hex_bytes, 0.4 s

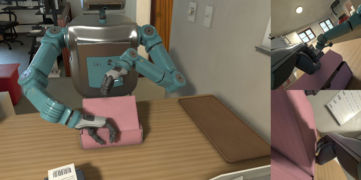R -104 541 612, 36 93 -2, 93 -35 12, 22, tips 16 28 124, 21 64 125, 4 65 125. L -122 435 771, -32 84 -43, 21 51 84, 4, tips 17 -40 119, 20 -56 120, 5 -62 119. Base. Camera 593, 1 47 88, 100 -1 0

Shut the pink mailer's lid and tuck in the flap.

800800800800800800C688008008008008008008008008007FB7FF7FD8008008008D07E399786F8046F183D7F873982C800800800
